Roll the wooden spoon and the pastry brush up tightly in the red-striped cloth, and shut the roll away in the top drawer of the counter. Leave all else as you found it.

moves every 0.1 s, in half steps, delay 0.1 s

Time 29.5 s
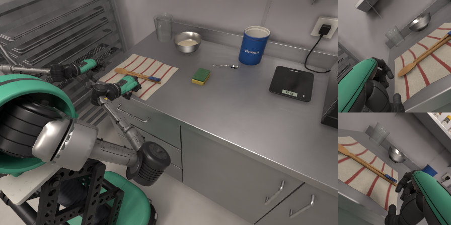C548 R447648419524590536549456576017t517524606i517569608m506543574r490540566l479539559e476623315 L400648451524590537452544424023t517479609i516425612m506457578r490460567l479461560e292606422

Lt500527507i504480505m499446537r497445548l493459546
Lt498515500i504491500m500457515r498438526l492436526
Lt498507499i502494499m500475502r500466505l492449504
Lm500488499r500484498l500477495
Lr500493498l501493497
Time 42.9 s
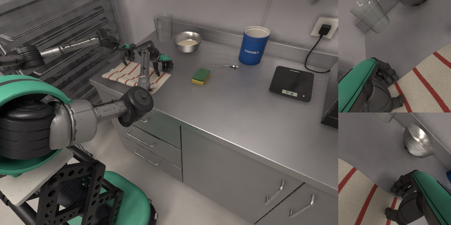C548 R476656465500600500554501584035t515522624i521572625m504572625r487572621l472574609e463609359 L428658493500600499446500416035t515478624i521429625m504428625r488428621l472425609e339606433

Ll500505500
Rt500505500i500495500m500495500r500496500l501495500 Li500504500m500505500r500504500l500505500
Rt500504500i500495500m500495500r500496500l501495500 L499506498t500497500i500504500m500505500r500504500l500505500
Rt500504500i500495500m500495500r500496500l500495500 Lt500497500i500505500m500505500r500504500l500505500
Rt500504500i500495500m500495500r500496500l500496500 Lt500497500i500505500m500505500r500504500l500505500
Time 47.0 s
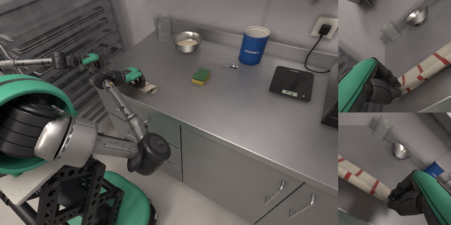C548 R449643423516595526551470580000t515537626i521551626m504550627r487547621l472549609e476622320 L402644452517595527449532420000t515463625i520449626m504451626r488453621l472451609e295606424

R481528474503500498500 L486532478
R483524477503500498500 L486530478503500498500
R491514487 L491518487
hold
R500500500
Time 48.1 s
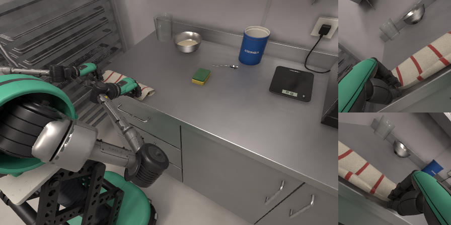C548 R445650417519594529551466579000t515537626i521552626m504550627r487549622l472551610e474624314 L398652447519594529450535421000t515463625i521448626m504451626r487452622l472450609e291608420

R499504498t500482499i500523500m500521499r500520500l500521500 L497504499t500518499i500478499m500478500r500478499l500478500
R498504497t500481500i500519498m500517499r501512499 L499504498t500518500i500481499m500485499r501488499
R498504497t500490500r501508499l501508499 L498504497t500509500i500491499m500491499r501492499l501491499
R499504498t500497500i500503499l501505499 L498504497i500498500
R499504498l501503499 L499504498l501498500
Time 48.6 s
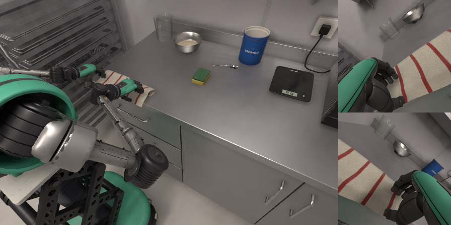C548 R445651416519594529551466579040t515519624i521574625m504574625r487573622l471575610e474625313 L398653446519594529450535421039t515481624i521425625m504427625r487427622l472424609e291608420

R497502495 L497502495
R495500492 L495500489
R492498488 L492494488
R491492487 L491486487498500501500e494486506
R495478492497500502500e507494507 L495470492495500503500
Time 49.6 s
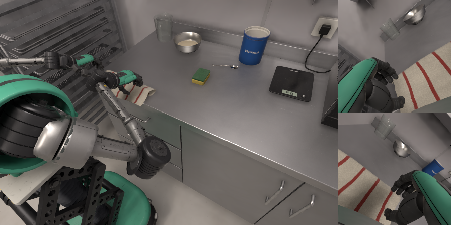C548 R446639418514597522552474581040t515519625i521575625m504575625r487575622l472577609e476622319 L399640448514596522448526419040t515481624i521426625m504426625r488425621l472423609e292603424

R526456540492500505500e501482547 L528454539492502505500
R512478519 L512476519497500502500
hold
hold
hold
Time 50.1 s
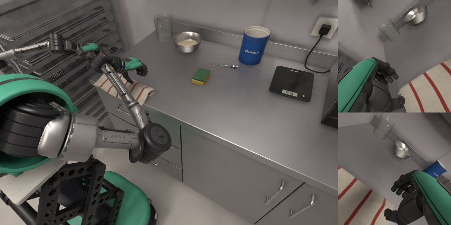C548 R450632425510598517553480583040t515519625i521575625m504575625r487575622l472577609e476619328 L403632455511598517447520418040t515481624i521426625m504426625r488425621l472423609e299602429

hold
hold
L503502501
L503500501
hold
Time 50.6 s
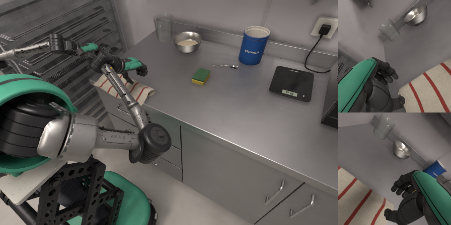C548 R450632425511598517553480583040t515519625i521575625m504575625r487575622l472577609e476619328 L403633455511598517447520418040t515481624i521426625m504426625r488425621l472423609e300602429

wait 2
Lt500501500i500498500
Lt500507502i500491502m500495501r500506498l500501500
Lt500518502i501483502m501484502r501522487l503515496
Lt500526499i502475499m502475501r502533467l506533481
Lt500523497i502478497m502475499r502526454l506533463
Lm502484498r501511462l503518460
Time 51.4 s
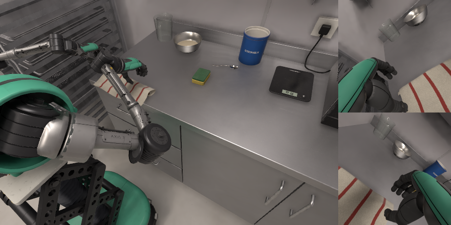C548 R450632424511598517553480583040t515519625i521575625m504575625r487575622l472577609e476619328 L403632455511598517447520418075t515498626i522407627m505410627r489449605l476443603e300602429

Lr501501480l501505474
Ll501501490
Lm500499500r500500498l501500498
Rt500499500i500501501 Ll500500498
Rt500493501i501509502m500505501r500494498l501499500 Ll500500498
Rt500482501i501516502m501515502r501480487l503485497 Ll500500498
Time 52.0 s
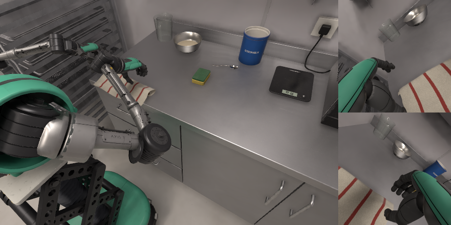C548 R450632424511598517553480583041t515519625i521575625m504575625r487575622l472577609e476619328 L403632455511598517447520418096t515512623i523394624m507394625r490460567l479461563e300602429

Rt500474499i502525499m502525501r502466464l506466481 Ll500500498
Rt500477498i502522497m502525499r503473456l506466463
Rt500486497r502488465l505481460
Rr501499484l501496472
Rr500500495
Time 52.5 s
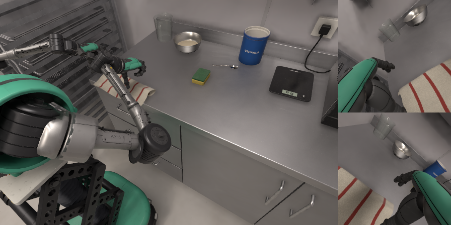C548 R450632424511598517553480583096t515489623i524605624m506605626r490539572l479538568e476619328 L403632455511598517447520418096t515512623i523394624m506393625r490460567l479462560e300602429

Rt500499500r500500498
Rr500501496
Rl500500499
B498500500
B488501500
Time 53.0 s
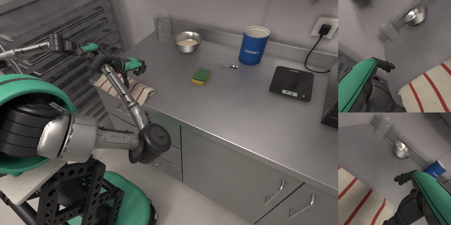C548 R450632424511598517553480583096t515488623i524606624m506606626r490540567l479539560e476619328 L403632455511598517447520418096t515512623i523394624m506393625r490460567l479462560e300602429

B474503499
B460504499
B450505499
B444506499
B444506498
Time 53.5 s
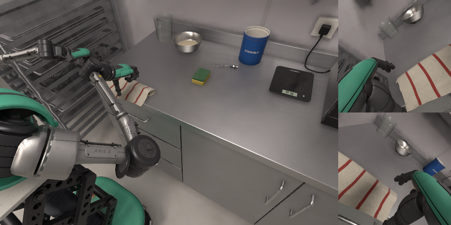C548 R441632412510598516553480583096t515488623i524606624m506606626r490540567l479539560e466619315 L394633442511598517447520418096t515512623i523394624m506393625r490460567l479462560e290602416

B449505498
B457504499
B469503499
B484502500
L504504507
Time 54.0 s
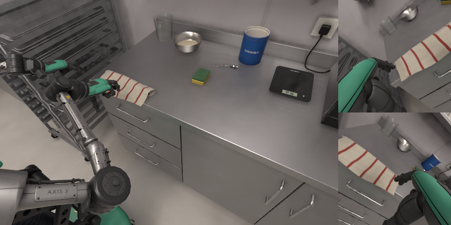C548 R425632391511598517553480582096t515488623i524606624m506606626r490540567l479539560e451619295 L378632421512598517446521418096t515512623i523394624m506393625r490460567l479462560e275602397

hold
hold
hold
hold
R498496497
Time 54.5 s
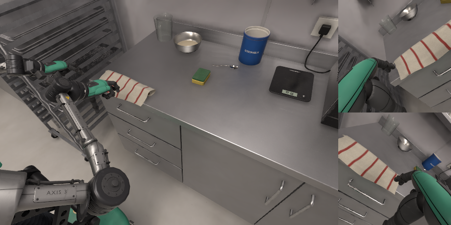C548 R425632391511598517553480582096t515488623i524606624m506606626r490540567l479539560e450619294 L378633422511598517446520418096t515512623i523394624m506393625r490460567l479462560e274602396

hold
hold
hold
R505532504512500492500t500505501i500499500 Lt500499500i500501500m500501500
R509564506523500485500t500511501i500493501m500494499 Lt500494501i500506501m500507500
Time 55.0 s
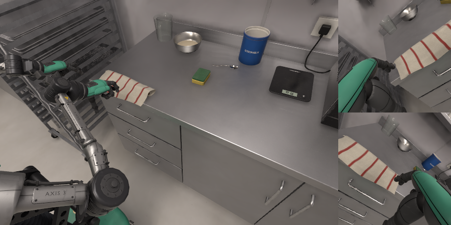C548 R425632391511598517553480582096t515488623i524606624m506606626r490540567l479539560e450619294 L378633421511598517446520418096t515512623i523394624m506393625r490460567l479462560e274602396

R512578507529498482500t500515501i500488501m500488500 Lt500488501i500512501m500512500
R513580508530498480500t500513500i500486500m500488500 Lt500486501i500514501m500512500
R513582508529498482500t500512500i500488500m500488500 Li500510500m500511500
R511580510530498483500t500513500i500488500m500488500e482520469 Li500504500m500505500
R511578514526500485500t500515500i500487500m500488500e480520484 Lt500503499i500499500m500501500
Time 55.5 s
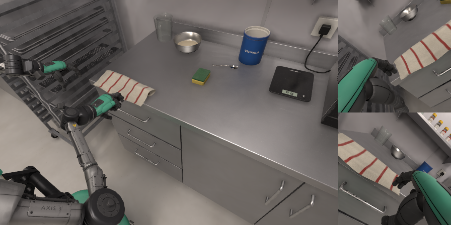C548 R429651394525588539547453575069t515506624i524589625m506592625r490540567l479539560e447625281 L378632421511598517446520418074t515498626i523410626m506408625r490460567l479462560e274602396

R515578519522500486500i500488500m500488500e475522497 Lt500497500i500507500m500506499r500499498l500499499
R516576525515498490500t500503500i500495500m500488500e473520510 Lt500501499i500502500m500502500r500500499l500499500
R518576529512498492500t500502500i500495500m500495500e474518519
R520574530510500493500t500498500i500499500m501500500 Lt500501499r500500501
R518568529508500495500t500509499i500494500m500497499r500500498l500500499 Lt500496500i500502500m500502500l501500500
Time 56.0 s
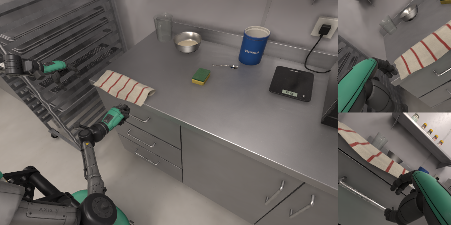C548 R433672401534576555540435565039t515520624i524575625m506574625r490540567l479539560e440630282 L378632421511598517447520418069t515497625i523413626m506412625r490460566l478461560e274602396

R512540518t500501500i500498500m500497500r500500499 Lt501482500i500509500m500509499r500499498l501500498
R504512507t500506499i500497499m500496499 Lt500498500i500499500m500499500r501500500l501500500
Rt500498500i500501500m500500501 Lr500500501
Rl500500501
hold
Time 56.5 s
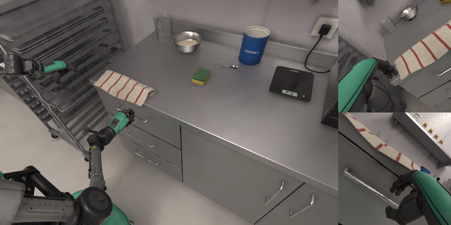C548 R436681405536573558539432562031t515525624i524570625m506571625r490540566l479539559e436633286 L378632421511598517446520418063t515491625i523414626m506413625r491460566l479461559e274602396

hold
Rm500500499
L499498498
hold
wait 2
R513510513
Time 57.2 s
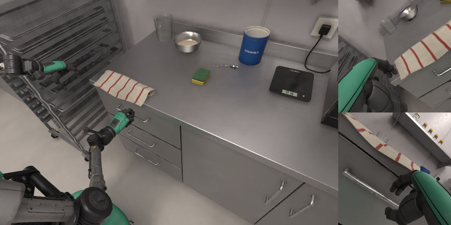C548 R436681405536573557539432562034t515522624i524571625m506572625r490540566l479539560e436633286 L378632421511598517446520418067t515494624i523412626m506412625r490460566l479461560e274602396

R525520524
R522522524
R514520517
R509516513
R508514512
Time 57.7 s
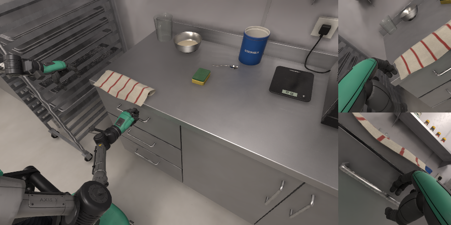C548 R440686410536573557539432562034t515522624i524571625m506572625r490540566l479539560e434633291 L378632421511598517446520418067t515494624i523412626m506412625r490460566l479461560e274602396

R504510507
hold
hold
hold
Rt500504500i500495500m500496500
hold
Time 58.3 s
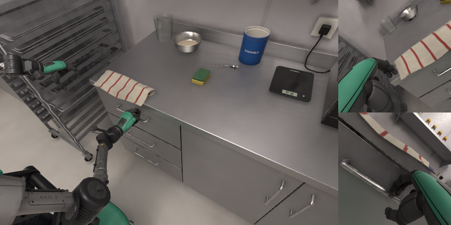C548 R441688411536573557539432562034t515522624i524571625m506572625r490540566l479539560e433633293 L378632421511598517446520418067t515494624i523412626m506412625r490460566l479461560e274602396

Ri500495500m500496500
Rt500503500i500495500m500496500
Rt500503500i500495500m500496500
Rt500503500i500495500m500496500
Rt500503500i500495500m500496500
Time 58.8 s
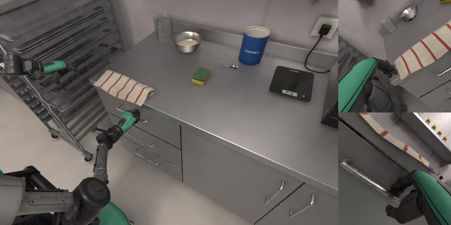C548 R441688411536573557539432562021t515528624i524563625m506565625r490540566l479539560e433633293 L378632421511598517446520418067t515494624i523412626m506412625r490460566l479461560e274602396

Rt500503501i500499500m500496501
Rt500503500i500500499m500496500
Rt499504500m500495500
Rt499505500m500500499
Rt500505500i500501500
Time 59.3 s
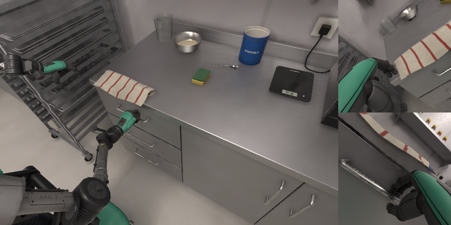C548 R442688411536573557539432562014t515533624i524562625m506561626r490540566l479539560e433633293 L378632421511598517446520418067t515494624i523412626m506412625r490460566l479461560e274602396

Rt500505500m500500499
Rt500505500
Rt500505500
Rt500505500m500499500
Rt500503499i499499500m500498499
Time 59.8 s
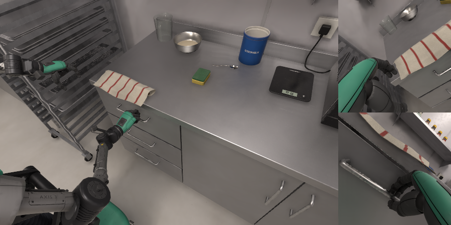C548 R441688411536573557539432562008t515540625i524563625m506562626r490540566l479539560e433633293 L378632421511598517446520418067t515494624i523412626m506412625r490460566l479461560e274602396

Rt501512495i499494498m500493497r500500498l500501498
R500498500t503521489i498489496m499488494r500500497l501500497
Rt503525488i498487496m499486494l501500497
Rt503523488r500500497l501501497
Rt502521489r500500497l501500497
Rt502521490i499489496l500500498
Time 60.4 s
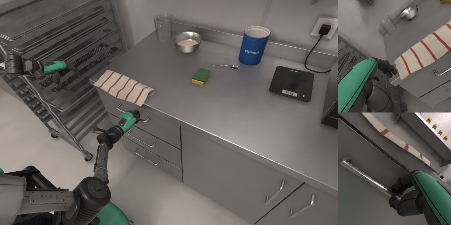C548 R442689412536574557539433563000t516545623i523560625m506559625r491540562l479539556e433633293 L378632421511598517446520418067t515494624i523412626m506412625r490460566l479461560e274602396

Rr500500497l500500498
hold
Rr499501497l500501498
hold
hold
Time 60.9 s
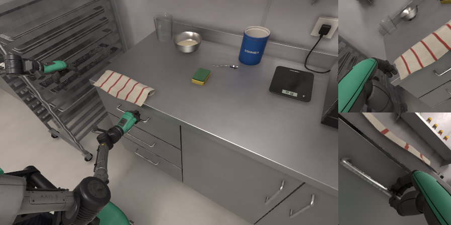C548 R442689412536574557539433563000t516545623i524559624m506558624r490541557l479540552e433633293 L378632421511598517446520418067t515494624i523412626m506412625r490460566l479461560e274602396

R493490493r500501499l500501499
R486490483
R477490465
R465490446498500501500r500502499e515500457
R456490433495500503500
R451490424495500503500
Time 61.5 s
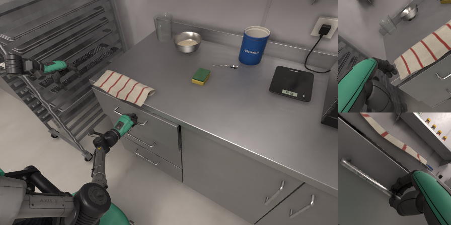C548 R438689405536575556540433563000t516545623i524559624m506558625r490542556l478541551e434634288 L378633422511598517446520418067t515494624i523412626m506412625r490460566l479461560e274602396

R450490423495500503500
R451490424493500504500
R453490428493500504500e509494451
R453490428495500503500e508492454
R452490426495500503500e504492455
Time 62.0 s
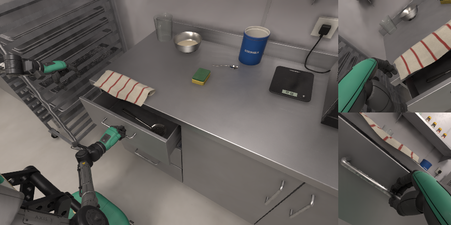C548 R425689386532580551542439567000t516545623i524559624m506558624r490543556l478541551e436633273 L378632421511598517446520418067t515494624i523412626m506412625r490460566l479461560e274602396

R453490423493500504500t501520490
R454490425493500504500
R455490427495500503500
R463490438497500502500
R473490458
